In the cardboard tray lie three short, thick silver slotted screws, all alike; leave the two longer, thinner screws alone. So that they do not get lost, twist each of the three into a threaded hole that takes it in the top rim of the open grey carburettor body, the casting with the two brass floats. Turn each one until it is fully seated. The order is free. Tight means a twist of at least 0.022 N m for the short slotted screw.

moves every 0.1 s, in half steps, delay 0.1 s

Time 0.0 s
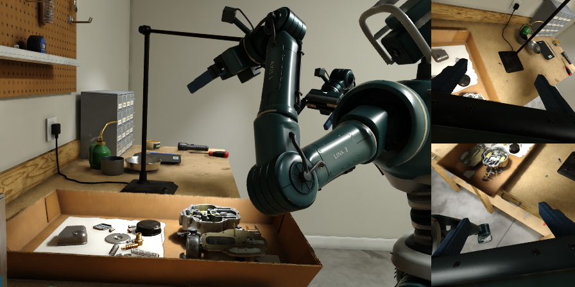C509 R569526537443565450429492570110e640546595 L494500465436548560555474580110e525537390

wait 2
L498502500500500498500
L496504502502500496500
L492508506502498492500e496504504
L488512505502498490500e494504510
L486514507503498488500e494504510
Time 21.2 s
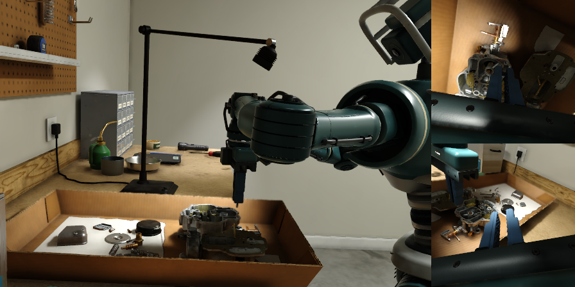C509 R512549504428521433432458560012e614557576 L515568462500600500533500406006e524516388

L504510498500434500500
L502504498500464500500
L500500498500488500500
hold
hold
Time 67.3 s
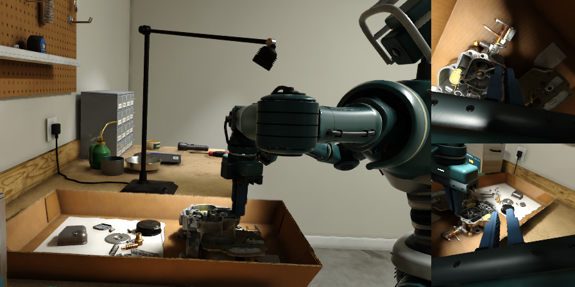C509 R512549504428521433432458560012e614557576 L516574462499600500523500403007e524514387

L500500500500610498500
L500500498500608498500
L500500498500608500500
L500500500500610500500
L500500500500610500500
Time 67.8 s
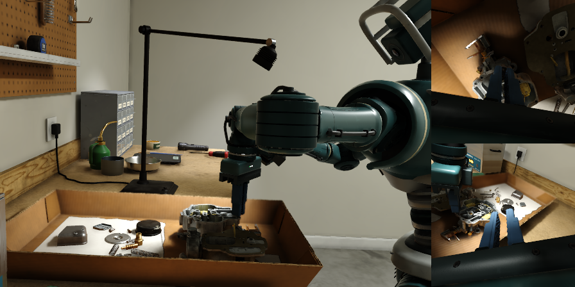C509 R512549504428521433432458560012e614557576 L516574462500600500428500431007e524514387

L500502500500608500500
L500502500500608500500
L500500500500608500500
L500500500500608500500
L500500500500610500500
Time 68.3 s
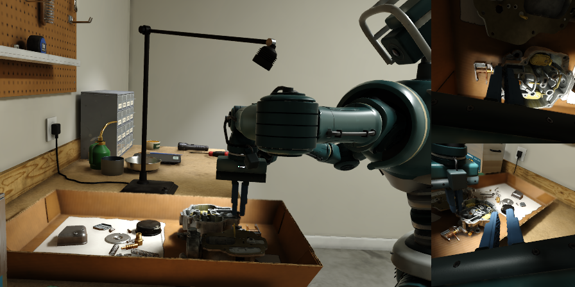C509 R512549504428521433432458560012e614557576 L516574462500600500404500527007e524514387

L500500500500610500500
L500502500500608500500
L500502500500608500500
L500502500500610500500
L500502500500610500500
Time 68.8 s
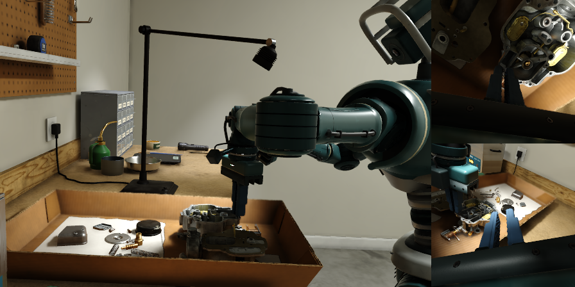C509 R512549504428521433432458560012e614557576 L516574462500600500475500597007e524514388

L500502500500608500500
L500502500500608500500
L500502500500608500500
L500502500500610500500
L500502500500610500500
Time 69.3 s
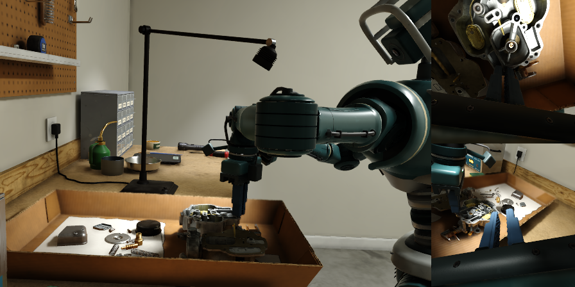C509 R512549504428521433432458560012e614557576 L516574462500600499571501571007e524514388

L500502500500602500500
L500502500500562498500
L500502500500520498500
hold
hold
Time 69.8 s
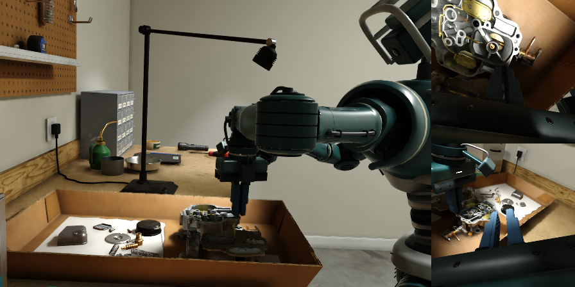C509 R512549504428521433432458560012e614557576 L516574462500600500596500529007e524514388

L500500500500454500506
L500500500500406500500
L500500500500390500500
L500500500500392502500
L500500500500392502500
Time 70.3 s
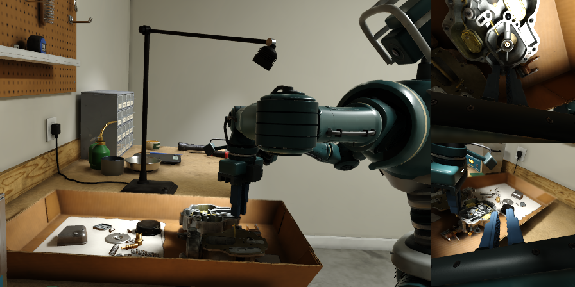C509 R512549504428521433432458560012e614557576 L516574462500600500549500587013e524514387

L500500500500390500500
L500500500500390500500
L500500500500392500500
L500500500500392500500
L500500500500390500500
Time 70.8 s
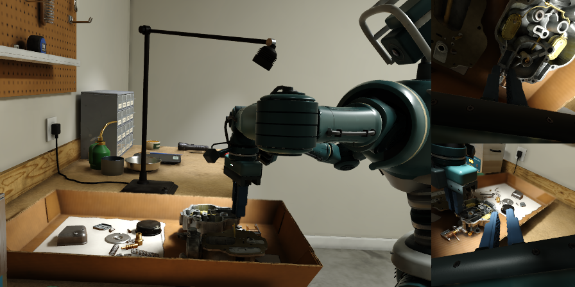C509 R512549504428521433432458560012e614557576 L516574462500600500450500587013e524514387

L500500500500390500500
L500500500500392500500
L500500500500392500500
L500500500500392500500
L500500500500390500500
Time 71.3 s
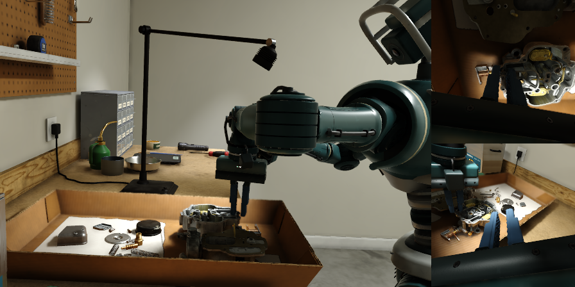C509 R512549504428521433432458560012e614557576 L516574462500600500400500501013e524514388

L500500500500390500500
L500500500500392500500
L500500500500392500500
L500500500500392500500
L500500500500390500500
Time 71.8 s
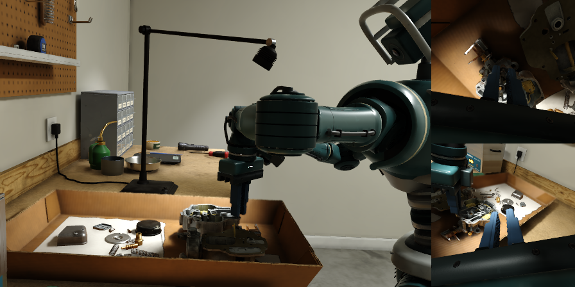C509 R512549504428521433432458560012e614557576 L516574462500600500449500414013e524514388

L500500500500390500500
L500500500500392500500
L500500500500392500500
L500500500500392502500
L500500500500390502500
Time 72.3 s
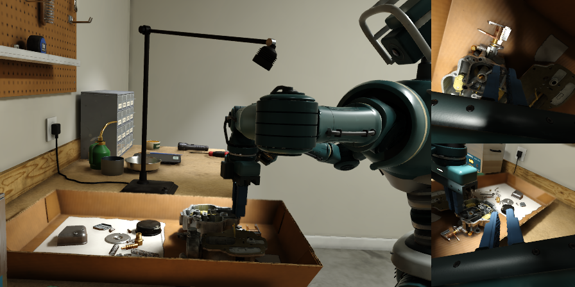C509 R512549504428521433432458560012e614557576 L516574462500600500548500412013e524514388

L500500500500390500497
L500500500502392500500
L500500500500406500497
L500500500500482500497
L500500500500566500500
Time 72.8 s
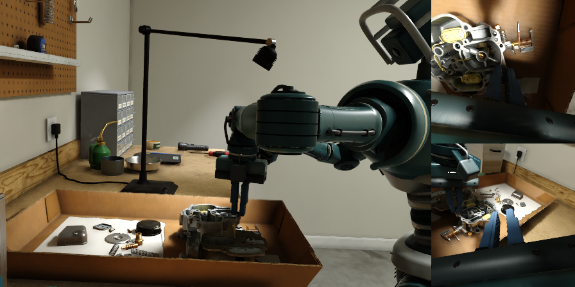C509 R512549504428521433432458560012e614557576 L516574462500600500595500468007e524513387

L500502500500602500500
L500502500500610500500
L500502500500610500500
L500502500500608500500
L500502500500610500500
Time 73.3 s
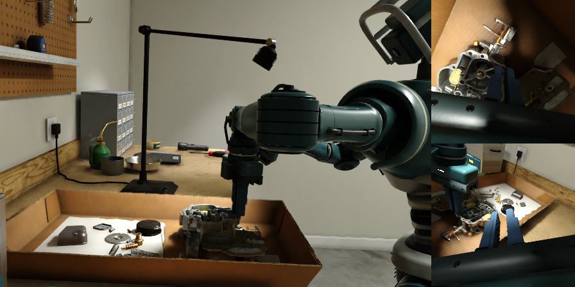C509 R512549504428521433432458560012e614557576 L516574462500600500523500403007e524513387

L500502500500610500500
L500502500498608500500
L500502500498608500500
L500502500500608500500
L500502500500608500500
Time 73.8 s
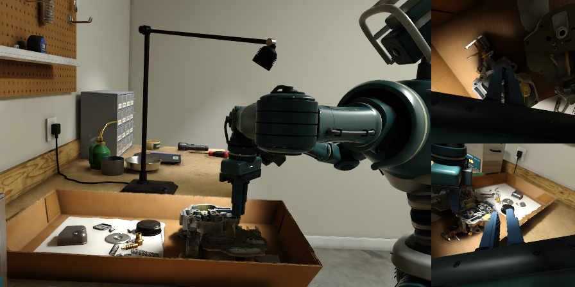C509 R512549504428521433432458560012e614557576 L516574462500600500428500430007e524513387

L500502500500610500500
L500502500500610500500
L500502500498610500500
L500502500498608500500
L500502498500608500500
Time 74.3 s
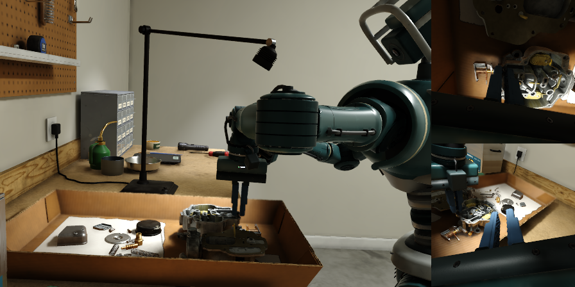C509 R512549504428521433432458560012e614557576 L516574462500600500404500527007e524514388

L500502498500608500500
L500502500500610500500
L500502500500610500500
L500502500500608500500
L500502500500608500500
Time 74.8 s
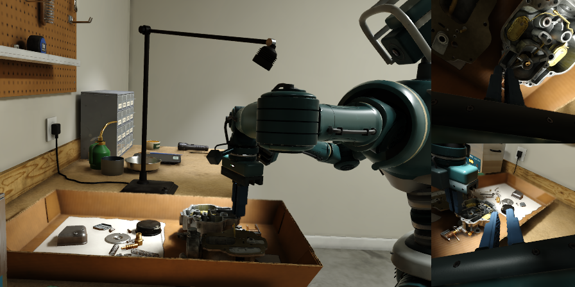C509 R512549504428521433432458560012e614557576 L516575462500600500474500597007e524513387

L500502500500610500500
L500502500500610500500
L500502500500610500500
L500502500500610500500
L500502500500608500500
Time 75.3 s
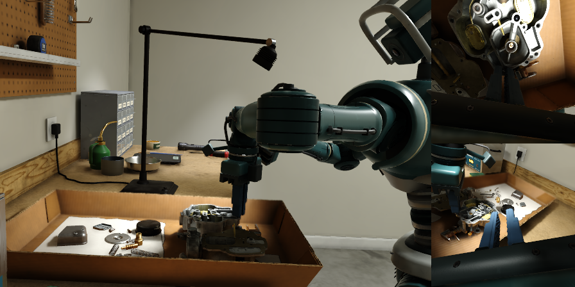C509 R512549504428521433432458560012e614557576 L516575462500600500571500570007e524513387

L500502500500600500500
L500502500500562500500
L500502500500522500500
hold
hold
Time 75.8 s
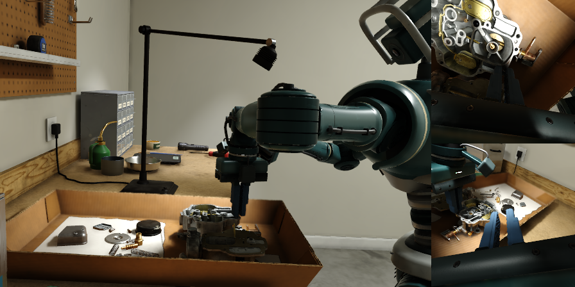C509 R512549504428521433432458560012e614557576 L516575462500600500596500529007e524513387

L500502500500452500506
L500502500500406500500
L500500502500392500500
L500498502500390500500
L500498500500392500500
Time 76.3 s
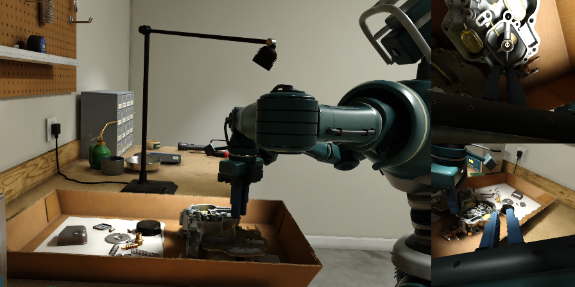C509 R512549504428521433432458560012e614557576 L516575462500600500549500587013e524513388

L500500500500392500500
L500500500500392500500
L498500500500390500500e498506498
L500500500500390500500
L500500500500392500500
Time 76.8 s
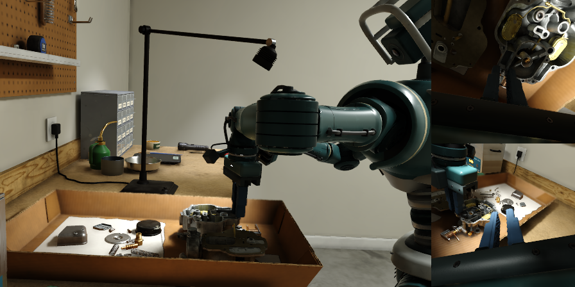C509 R512549504428521433432458560012e614557576 L516575462500600500450500586013e524514387

L500500500500392500500
L500500500500390500500
L500500500500390500500
L500500500500392500500
L500500500500392500500
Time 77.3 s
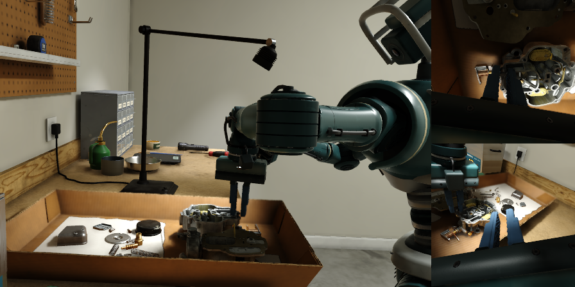C509 R512549504428521433432458560012e614557576 L516575462500600500400500501013e524513387

L500500500500390500500
L500500500500390500500
L500500500500392500500
L500500500500392500500
L500500500500390500500
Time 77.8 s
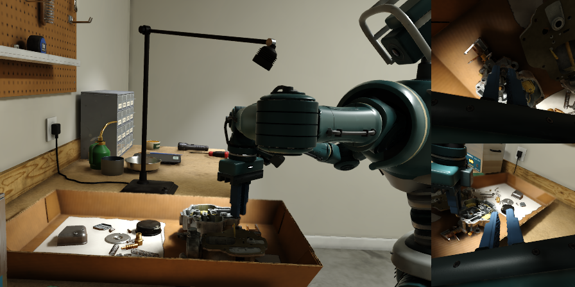C509 R512549504428521433432458560012e614557576 L516575462500600500449500414013e524514387

L500500500500390500500
L500500500500392500500
L500500500500392500500
L500500500502392500500
L500500500502390500500
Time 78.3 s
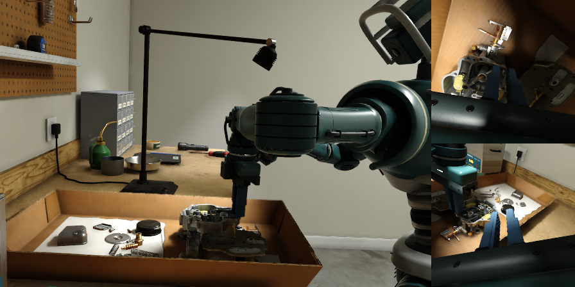C509 R512549504428521433432458560012e614557576 L516575462500600500548500413013e524514387

L502500500500390500497
L500500500500392500500
L500500500500408500497
L500500500500482500500
L500500500500564500497
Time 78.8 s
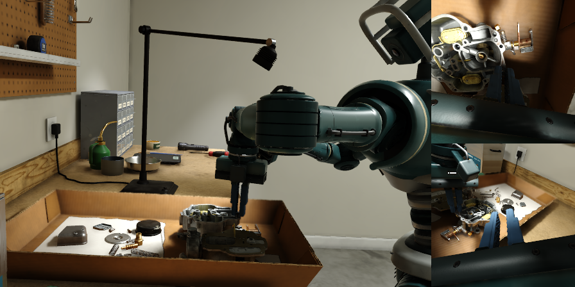C509 R512549504428521433432458560012e614557576 L516575462500600500595500468007e524514388

L500500500500602500500
L500500500500610500500
L500500500500610500500
L500500500500610500500
L500502500500608500500
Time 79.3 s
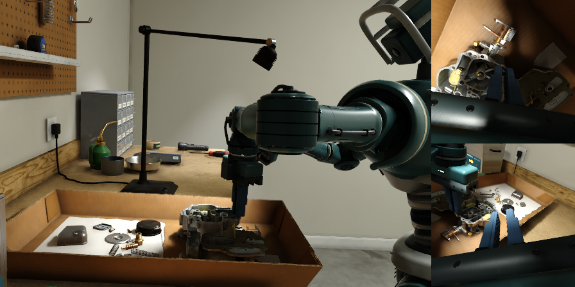C509 R512549504428521433432458560012e614557576 L516575462500600500523500403006e524513387

L500502500500608500500
L500502500500610500500
L500502500500610500500
L500502500498608500500
L500502500498608500500
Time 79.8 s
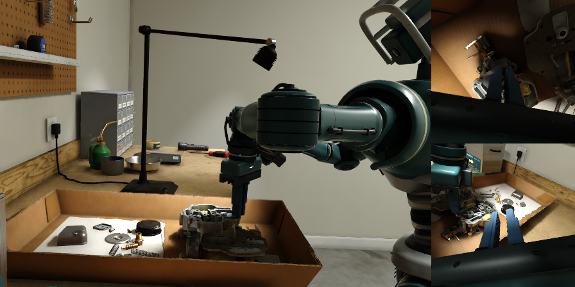C509 R512549504428521433432458560012e614557576 L516575462500600500428500431006e524513387

L500502500500608500500
L500502500500608500500
L500502500500610500500
L500502500500610500500
L500502500500610500500
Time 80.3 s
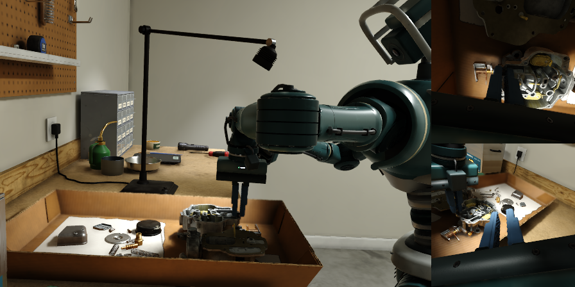C509 R512549504428521433432458560012e614557576 L516575462500600500404500527006e524513387

L500502500500608500500
L500502500500608500500
L500502500500610500500
L500502500500610500500
L500502500500608500500
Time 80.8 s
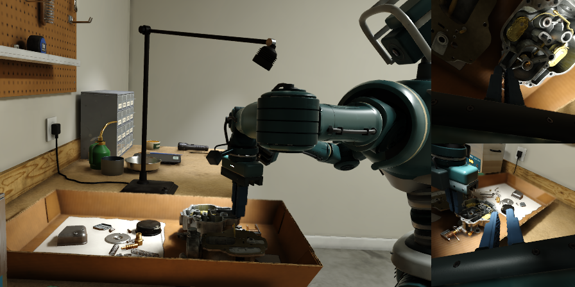C509 R512549504428521433432458560012e614557576 L516575462500600500475500597006e524513387

L500502500500608500500
L500502500500610500500
L500502500500608500500
L500502500500608500500
L500502500500610500500
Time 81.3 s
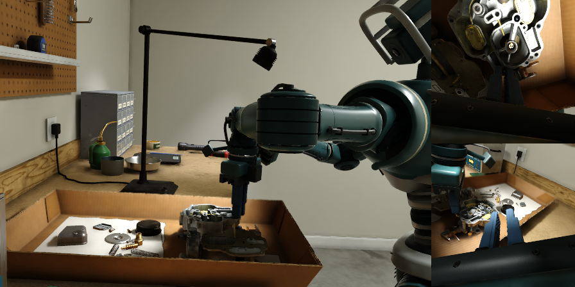C509 R512549504428521433432458560012e614557576 L516575462500600500571500571006e524513387

L500502500500602500500
L500502500500562500500
L500502500500522500500
hold
hold
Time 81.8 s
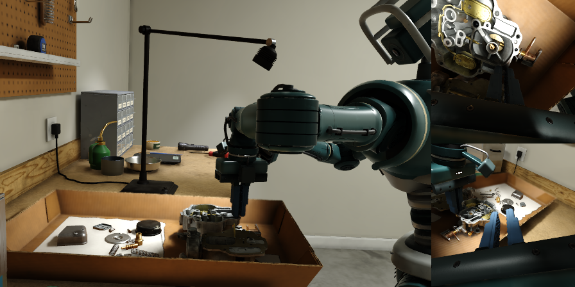C509 R512549504428521433432458560012e614557576 L516575462500600500596500528006e524513387

L500502500500452500506
L500500500500406500500
L500500500500392500500
L500500500500390500500
L500500500500390500500
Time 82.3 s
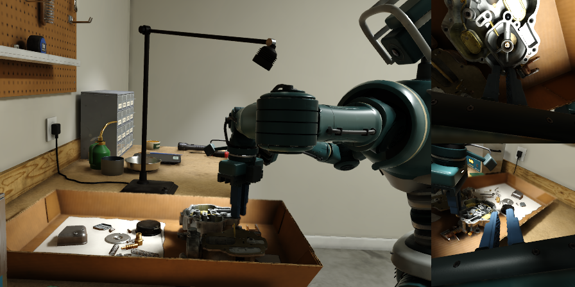C509 R512549504428521433432458560012e614557576 L516575462500600500550500587012e524513387

L500500500500390500500
L500500500500392500500
L500500500500392500500
L500500500500390500500
L500500500500390500500
